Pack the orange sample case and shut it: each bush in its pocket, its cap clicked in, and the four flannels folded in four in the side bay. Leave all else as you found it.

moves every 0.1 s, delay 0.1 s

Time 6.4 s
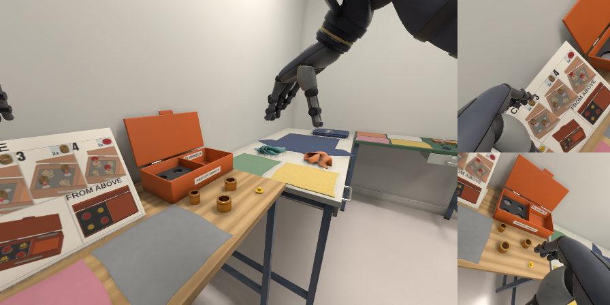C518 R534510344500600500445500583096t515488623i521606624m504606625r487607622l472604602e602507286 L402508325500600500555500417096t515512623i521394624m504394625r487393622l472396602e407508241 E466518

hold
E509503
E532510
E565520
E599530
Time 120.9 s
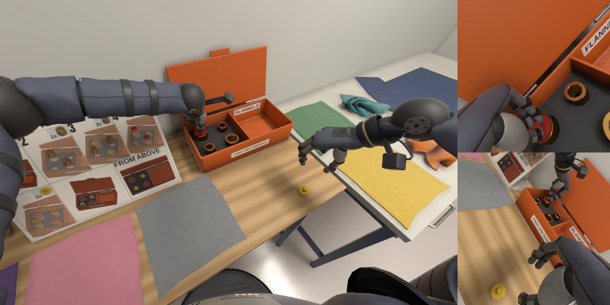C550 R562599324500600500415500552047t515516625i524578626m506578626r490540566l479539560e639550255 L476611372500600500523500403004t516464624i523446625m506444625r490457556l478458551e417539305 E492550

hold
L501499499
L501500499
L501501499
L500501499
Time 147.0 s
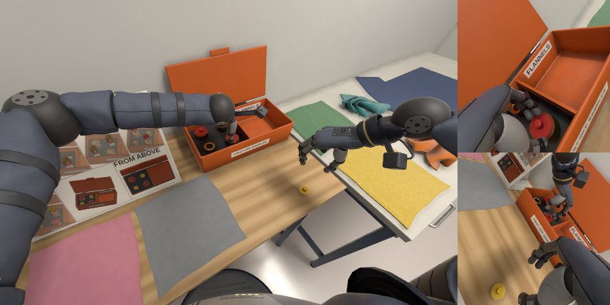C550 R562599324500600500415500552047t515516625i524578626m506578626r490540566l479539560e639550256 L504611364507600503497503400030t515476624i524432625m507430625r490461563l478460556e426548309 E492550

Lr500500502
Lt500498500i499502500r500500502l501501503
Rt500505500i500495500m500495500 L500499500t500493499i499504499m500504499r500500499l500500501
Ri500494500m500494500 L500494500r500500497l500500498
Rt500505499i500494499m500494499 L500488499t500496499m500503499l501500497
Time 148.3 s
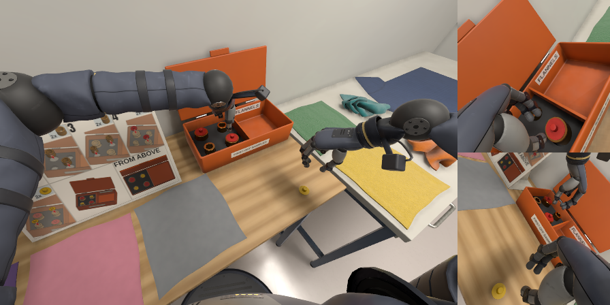C550 R562600323500600500415500552026t516526624i524567625m506567625r490540566l479539560e639550256 L502596363505600503497503400026t515474624i524433625m507433626r490460566l478461559e423539307 E492550

L500501500
L500500500
R500500500 L498496498
R500501499 L493491496500500501500
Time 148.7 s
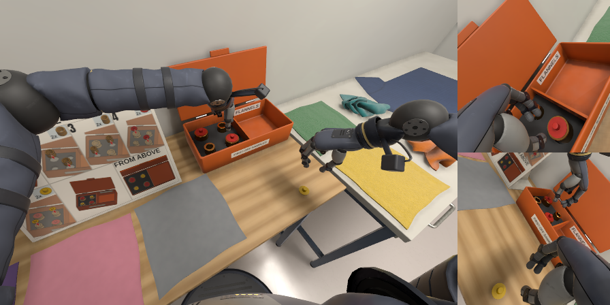C550 R562600323500600500415500552026t516526624i524567625m506567625r490540566l479539560e638550255 L502596362505600502497502400026t515474624i524433625m507433626r490460566l478461559e423538307 E492550

R500502499 L488485493499500502500
R500504499 L484480490499500502500
R500505499 L478476487499500503500
R500505499 L471475484498500503500
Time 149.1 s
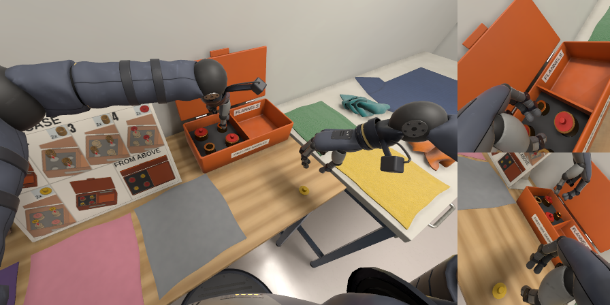C550 R562602323500600500415500552026t516526624i524567625m506567625r490540566l479539560e639550255 L496589359502600502497502400026t515474624i524433626m507433626r490460566l478461559e417534304 E492550

R500505499 L465476480498499502500e469484482
R500505499 L460481477499498501500e462486477
R500505499 L457485476500498500500e460491474
R500505499 L456486475500498500500
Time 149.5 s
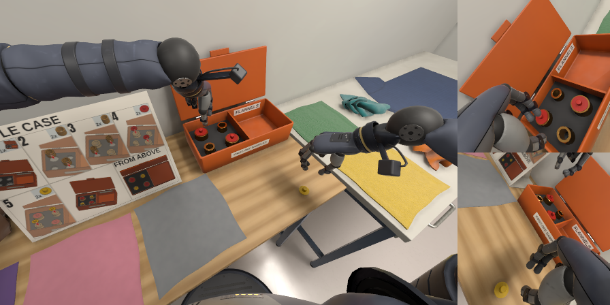C550 R562604323500600500415500552026t516526624i524567625m506567625r490540566l479539560e639550255 L481580350500600500499500400026t515474624i524433626m506433626r490460566l478461559e402528295 E492550

R500505499 L456486475499498500500
R500505499 L456486476499498500500
R500505499 L456486476499498500500
R500505499500501500500 L456487475499498501500e467499461
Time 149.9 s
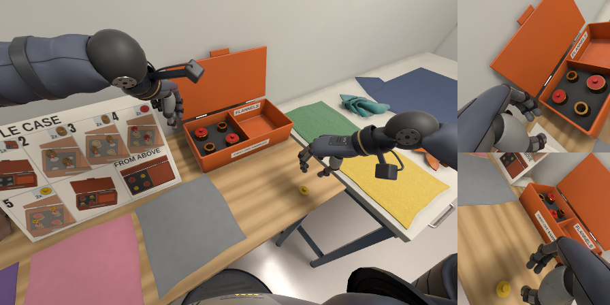C550 R562606323500600500415500552026t516526624i524567625m506567625r490540566l479539560e639550255 L462574340500600501502501400026t515474624i524433626m506433626r490460566l478461559e385529281 E492550

R500505499 L456489475500498501500
R500505499 L456490475500498500500
R500505499 L455492476499498500500
R500504499 L455493476499498500500
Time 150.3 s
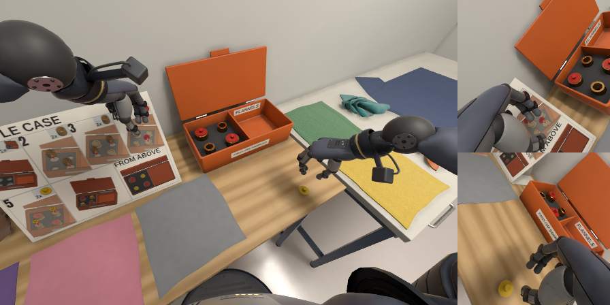C550 R562608322500600500415500553026t516526624i524567625m506567625r490540566l479539560e639550255 L443569329500600501505501400026t515474624i524433626m506433626r490460566l478461559e372532262 E492550

R501504500 L455495476499498500500
R501504500 L455497475
R500504499 L454498475500498501500
R500503499 L454499476
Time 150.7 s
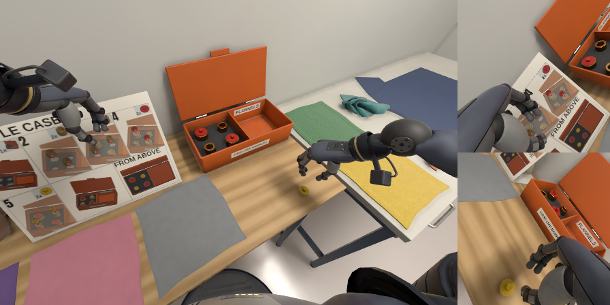C550 R563610322500600500415500553026t516526624i524567625m506567625r490540566l479539560e639550255 L424568319500600500507500400026t515474624i524433625m506433626r490460566l478461559e364540241 E492550

R500503499 L454500476
R500503500 L455500476499499500500
R500503500 L455500476499498500500
R500504500 L455500476500498500500
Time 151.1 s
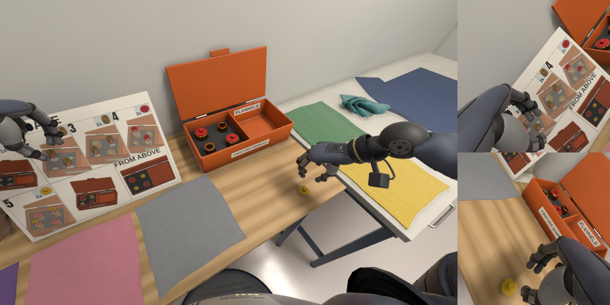C550 R563611322500600500415500553026t516526624i524567625m506567625r490540566l479539560e639550255 L404567309500600500509500400026t515474624i524433626m507433626r490460566l478461559e363549220 E492550

R501504499 L454500476500498500500e507522461
R501503499 L454500475e508521468
R500503499 L454500476e509518472
R500504500 L455500476500498501500e509516475
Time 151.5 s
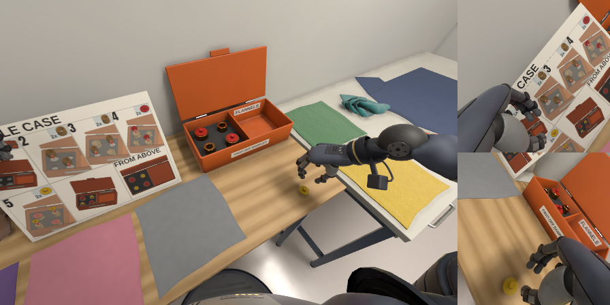C550 R563613322500600500415500553026t516526624i524567625m506567625r490540566l479539560e639550255 L385567298501600500511500401026t515474624i524433625m507433626r490460566l478461559e366558205 E492550

R500504500 L454501477500499501500e509514478
R500504499 L453503479e507512485
R500504499 L454507486500504500500
R500505499 L456513493499508500500
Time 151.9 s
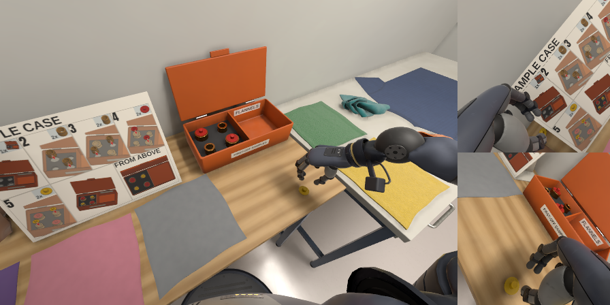C550 R563615321500600500415500553026t516526624i524567625m506567625r490540566l479539560e639550255 L365568289500600500511500401026t515474624i524433626m506433626r490460566l478461559e369563198 E492550

R500505500 L458517502499512500500
R501506500 L461521509500515501500
R501506500 L464524513501516501500
R500506499 L467525515500517501500
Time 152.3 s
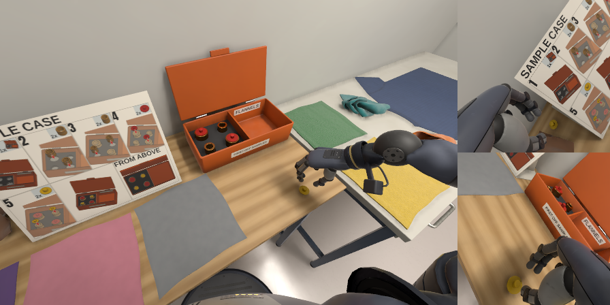C550 R563617321500600500415500553026t516526624i524567625m506567625r490540566l479539560e639550255 L348576290501600500492500400026t515474624i524433626m506433626r490460566l478461559e368560201 E492550

R500505499 L473525515500515501500
R500505499 L480525514500512501500
R501504499 L489525513501509501500
R501503499 L496525512501506500500
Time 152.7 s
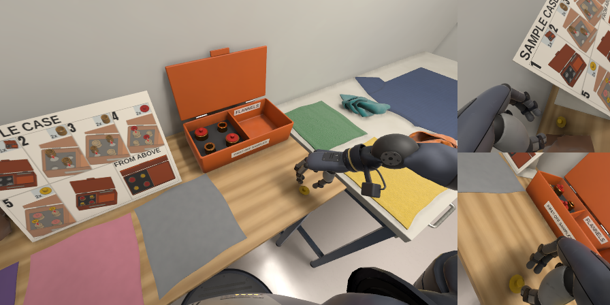C550 R563619321500600500415500553026t516526624i524567625m506567625r490540566l479539560e639551255 L337587296500600499472500404026t515474624i524433626m506433626r490460566l478461559e365556209 E492550

R501502500 L501525512500504500500
R500502500 L504525512500503500500
R500502500 L506525512500503501500
R500502500 L506525512500503501500
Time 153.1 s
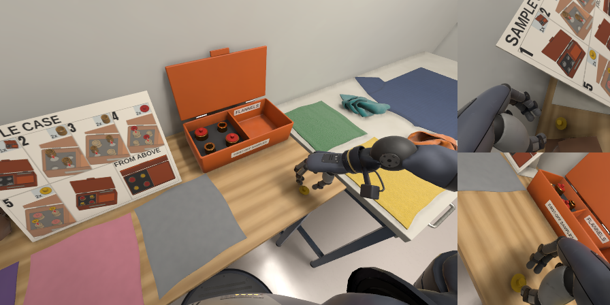C550 R563620321500600500415500553026t516526624i524567625m506567625r490540566l479539560e639551255 L338598302500600500466500406026t515474624i524433626m506433626r490460566l478461559e364554212 E492550

R500502500 L506522511500503500500
R500502499 L504519508
L503512505501501500500
L502505502
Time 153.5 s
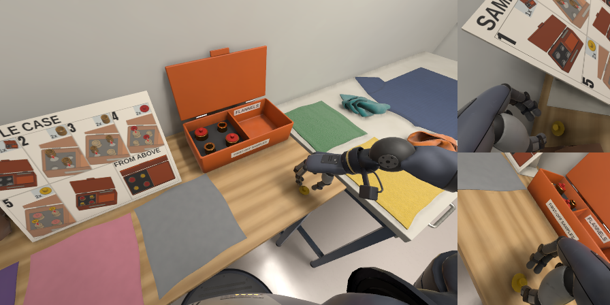C550 R563621320500600500415500553026t516526624i524567625m506567625r490540566l479539560e639551255 L340607306500600499463499407026t515474624i524433625m506433626r490460566l478461559e364553215 E492550

R500500500
hold
hold
R500501500 L500503501
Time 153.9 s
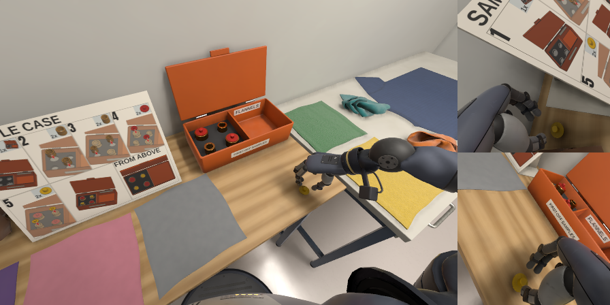C550 R563621321500600500415500553026t516526624i524567625m506567625r490540566l479539560e639551256 L340607306500600500463500407026t515474624i524433626m506433626r490460566l478461559e364553215 E492550

R500503500 L500509501
R500504500 L501516502
R500505500 L501520503
R500506500 L502522503
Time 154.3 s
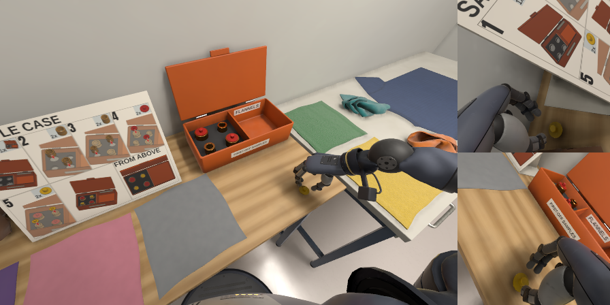C550 R563622321500600500415500553026t516526624i524567625m506567625r490540566l479539560e639551256 L340612307500600500463500407026t515474624i524433626m507433626r490460566l478461559e364553217 E492550

R500506500 L501521502
R500505500 L501517501
R500504500 L501514500
R500504499 L500512500
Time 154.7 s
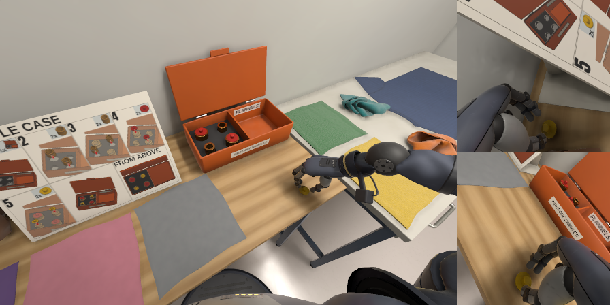C550 R563625321500600500415500553026t516526624i524567625m506567625r490540566l479539560e638551257 L341620308500600500463500407026t515474624i524433626m506433626r490460566l478461559e363553219 E492550

R500505499 L500512500
R500505500 L500512501
R500505500 L500512500
R500503500 L500508500
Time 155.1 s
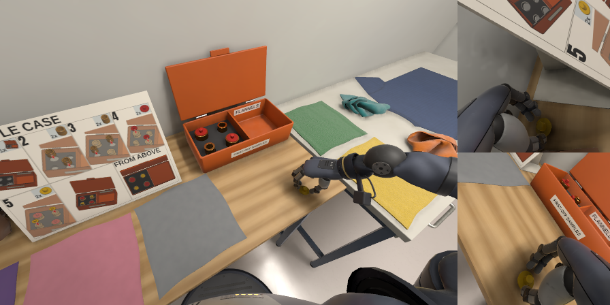C550 R563626321500600500415500553026t516526624i524567625m506567625r490540566l479539560e638552257 L341625308500600500463500407026t515474624i524433626m507433626r490460566l478461559e363553220 E492550

hold
hold
L500500499
L501500499
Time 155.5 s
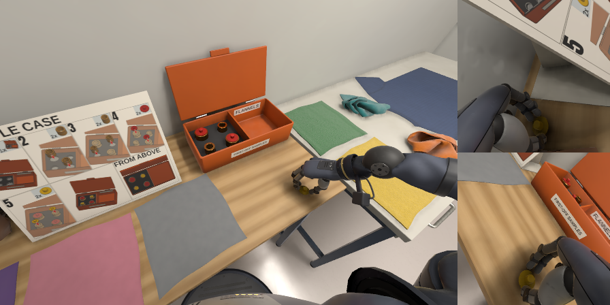C550 R563627320500600500415500553026t516526624i524567625m506567625r490540566l479539560e638552258 L341627308500600500463500407026t515474624i524433626m506433626r490460566l478461559e363553221 E492550

hold
L501500500
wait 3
Rt499504500i500496500m500496500 Lt500495500i500505500m500506500
hold
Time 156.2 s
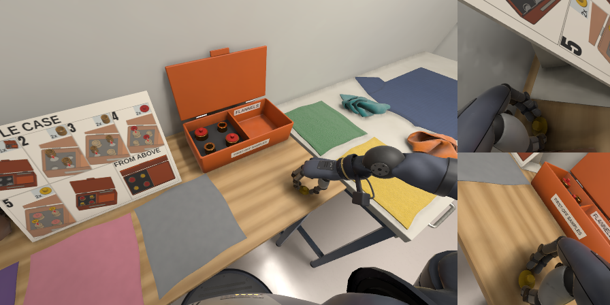C550 R563627320500600500415500553026t516526624i524567625m506567625r490540566l479539560e638552258 L341627308500600500463500407026t515474624i524433626m506433626r490460566l478461559e363553220 E492550

Rm500496500 Lt500495500i500506500m500506500
Rt500504500i500496500m500496500 Lt500496500i500506500m500506499
Ri500496500m500496500 Lt500501500i500506500m500501499
Rt500503500i500496500m500496500 Li500506500
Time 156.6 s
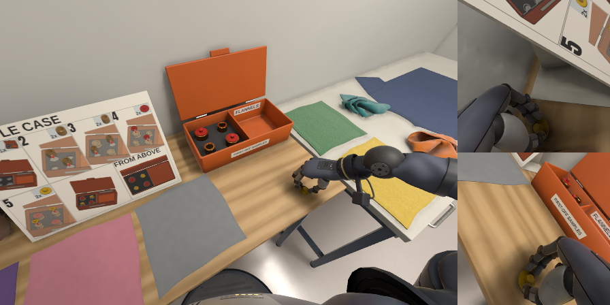C550 R563627320500600500415500553016t515531624i524562625m506562625r490540566l479539560e638552258 L341627308500600500463500407015t515470625i524440626m507438626r490460566l478461559e363553220 E492550

Rt500503500i500496500m500496500 Li500506500
Rt500501500i500501500m500496500 Li500506500
Rt500499500i500501500m500496500 Lt500495499i499502499m500502499
Rm500496500 Lt501489497i498504497m499505498r500500498l501500498
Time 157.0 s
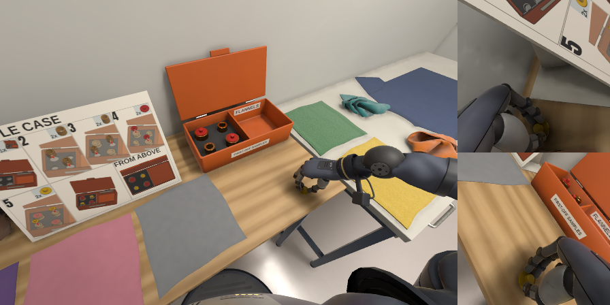C550 R563627320500600500415500553011t515533624i524560625m506557625r490540566l479539560e638552258 L341627308500600500463500407014t515472625i524446626m507439625r490460566l478461559e363553220 E492550

Rm500495500 Lt501488497r500500497
Rt500501500m501500500 Li499505498l501500497
Rt501508498i499497499m500499499l500500499 Lm500501500r500500497
Rt501514496i499494498m500497497r500500497l500500497 Lt502491498i499508498r500500497l501500498
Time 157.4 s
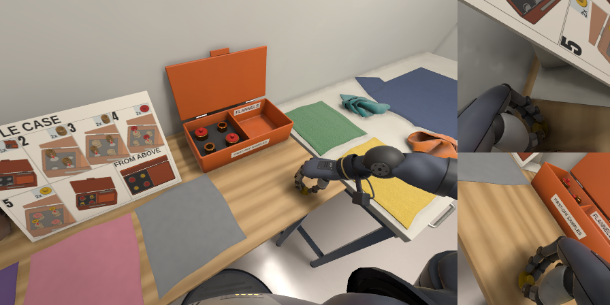C550 R563627320500600500415500553012t515531624i524561625m507555625r490540566l479539560e638552258 L341627308500600500463500407009t514467624i524443626m506443623r490460563l479461557e363553220 E492550

Rt501516495i499493498m499494497 Lt502490497m500502499l500500498
Rt501513496m499492496r500500497 Li498509497r500500497l500500498
Rr500500497l501500498 Lt502489497i497510496m500503499l500500498
Rt500509498l501501498 Lr500500497l500499498
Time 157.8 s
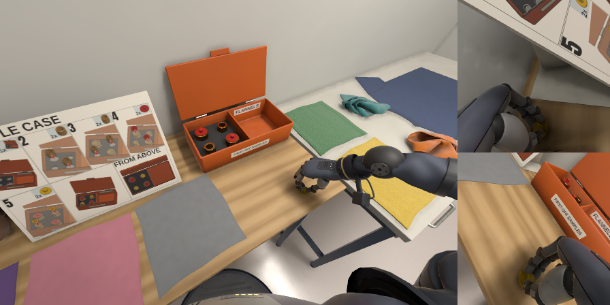C550 R563627320500600500415500553006t516536623i524557624m506556625r490540563l479540557e638552258 L341627308500600500463500407008t514466624i525443626m506443623r490460560l479461554e363553220 E492550

Rt499508498i499497499m500493497r500500497l501501498
Rr500500497l500500498
Rt499509497l500500498 Lr499499498l500499498
R500497500r500501497l500500498 L500497500
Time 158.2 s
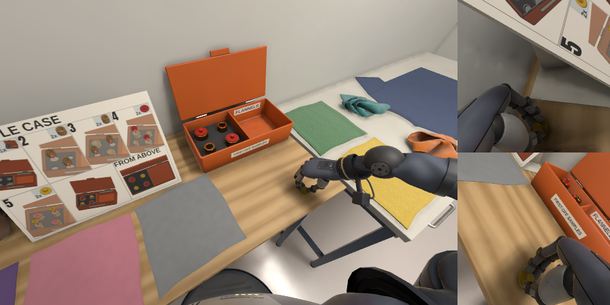C550 R563627320500600500415500553006t516535624i523557624m506555625r490540559l479540554e638552258 L341627308500600500463500407008t514467624i524443626m506444623r490460558l479460553e363553220 E492550

R500490500 L500490500
R500483500l500501498 L500483500r500498499l500499499
R501479499 L500478500
R500477500r499501499 L500476500
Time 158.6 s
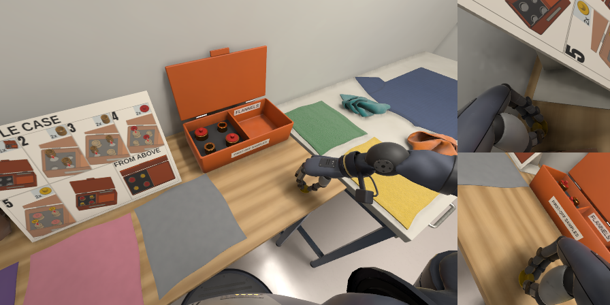C550 R563622320500600500415500553006t516535624i523557624m507555625r491541557l479541552e639551255 L341622308500600500463500407008t514467624i524443626m506444623r490458556l478458551e363553218 E492550

R498477502 L500477499
R494479505499503500500 L499477498
R489479510500506500500r500502499l500501500 L498475496499499500500
R482480517500510500500 L496474493
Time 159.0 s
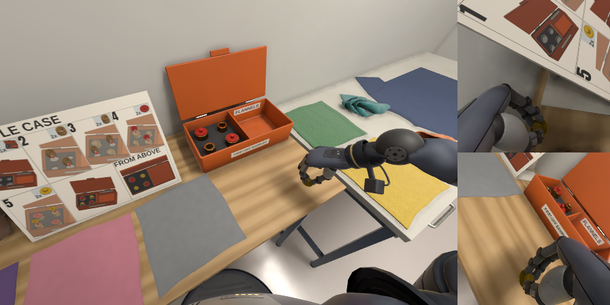C550 R561613322500600500417500555006t516535624i523557624m507555625r490542556l478541551e638551257 L341612307500600500463500407008t514467624i524443626m506444623r490457556l478458550e364553216 E492550

R475481523500513500500 L494473489500498500500
R471482526500515500500 L493471488500497500500
R469481528500516500500e485507546 L493470487500497500500e502506491
R468481528500517500500 L494470487500497500500i498511496
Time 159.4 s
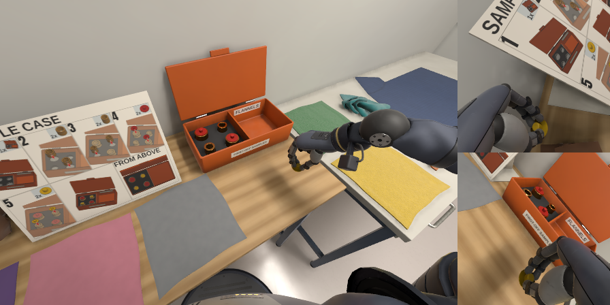C550 R551605331500600500429500570006t516535624i523557624m507555625r490543556l478542551e634555273 L338600302499600500466500406008t514467624i524443626m506444623r490457556l478458550e365554211 E492550

R468482529500517500500 L496471487500497499500i498510496
R467485529500518500500t498511497 L500473487499496499500
R467487530501518500500 L504474488500496500500
R466491530501517500500t498512496i499496499m499492496 L508477489500495500500t503489497i497511496
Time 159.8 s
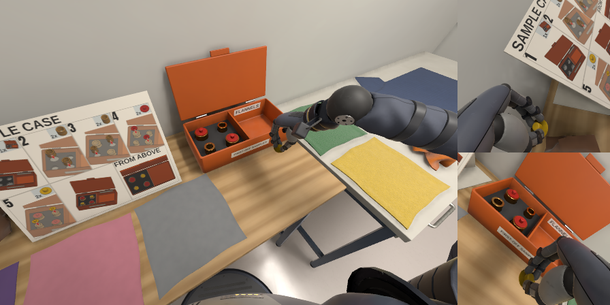C550 R537597344500600499449501586006t515535624i523557624m507555625r490543556l478542551e622556294 L337588297500600500472500404008t514467624i525443626m506444623r490457556l478458550e366556207 E492550

R466494530500517500500t499514495i499495498m499491495 L513479489500495500500t503487496m500503499
R466496531500518500500 L517481489499494500500t503485496i497512496m500504499
R466498531501518500500e457498535 L520482490499494500500t503485495i497513495
R466500531501517500500 L522483491500494500500m500504498e505508488
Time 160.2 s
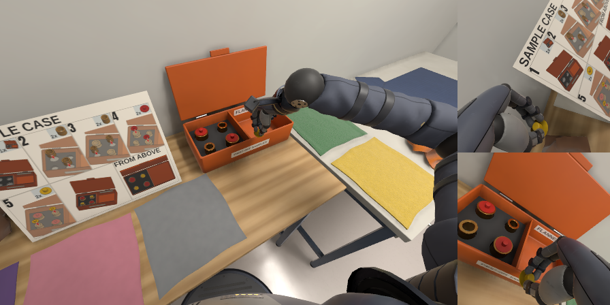C550 R523595357500600499473501596006t515536624i523557624m506555625r490543556l478542551e604557311 L343579292500600500480500402007t515466624i524443626m506444624r490457556l478458550e367558202 E492550

R467501531501517500500 L524484491500493499500t502485495e505510489
R467502531500517500500 L526484492500493499500
R466503531500517500500 L530485495500494500500
R469504528501516500500 L535486499500496500500
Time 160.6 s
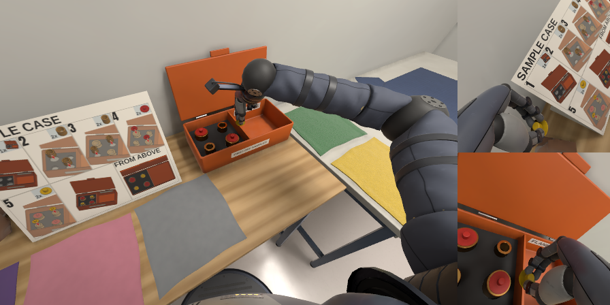C550 R508595371500600499498501600006t515536624i523557624m506555625r490543556l478542551e583557322 L354572289500600500489500401007t515466624i524443626m506444624r490457556l478458550e369561198 E492550

R475506524501513499500 L539489504
R482507518501510500500 L539492509
R489507512501507500500 L539494513
R493507507500504500500 L538496516500502499500
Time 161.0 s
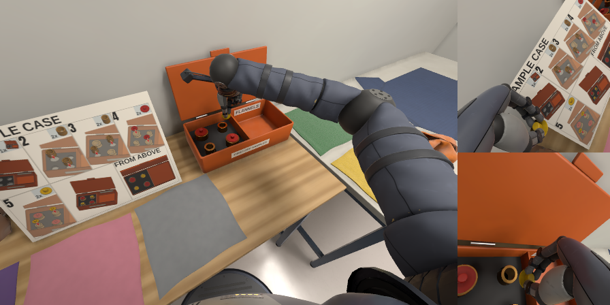C550 R498598380500600500516500599006t515536624i523557624m506556625r490543556l478542551e569557325 L370568291499600500492500400007t515466624i524443626m506444624r490457556l478458550e369559200 E492550

R496507504 L537498518500503499500t501491498i498511496m500501500
R498508502 L536500519500504500500
R499508501501501500500 L536500519500504500500t501491497
R499507501 L536499519500504500500t501490497m500505498
